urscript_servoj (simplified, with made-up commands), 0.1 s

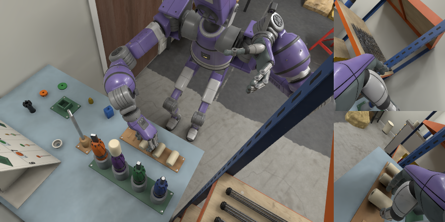R joints 105 21 -53 74 83 -79 -49, 620 -15 40, 14 0 -99, 2 100 0, 41, tips 14 19 124, 21 74 125, 4 75 125, -12 75 122. L joints 130 55 -34 144 52 -109 153, 462 179 422, 82 -56 -9, -55 -83 9, 96, tips 15 12 123, 21 -106 124, 4 -106 125, -13 -107 122. Torso joints 258. Camera 934 168 801, -53 -19 -83, -48 87 10
right: servoj([1.8381, 0.3614, -0.9205, 1.2848, 1.4531, -1.3868, -0.8477])
right: rq_move(146)
right: set_thumb([0.014, 0.019, 0.124])
right: set_index([0.021, 0.074, 0.125])
right: set_middle([0.004, 0.075, 0.125])
right: set_ring([-0.012, 0.075, 0.122])
left: servoj([2.2696, 0.9624, -0.5954, 2.5103, 0.9048, -1.8980, 2.6753])
left: rq_move(0)
left: set_thumb([0.015, 0.012, 0.123])
left: set_index([0.021, -0.106, 0.124])
left: set_middle([0.004, -0.106, 0.125])
left: set_ring([-0.013, -0.107, 0.122])
set_torso([0.258])

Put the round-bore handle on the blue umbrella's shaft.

right: servoj([1.8594, 0.2971, -0.9201, 1.1105, 1.5088, -1.4466, -0.8974])
right: rq_move(147)
right: set_thumb([0.015, 0.019, 0.124])
right: set_index([0.022, 0.074, 0.125])
left: servoj([2.2696, 0.9627, -0.5946, 2.5109, 0.9056, -1.8976, 2.6753])
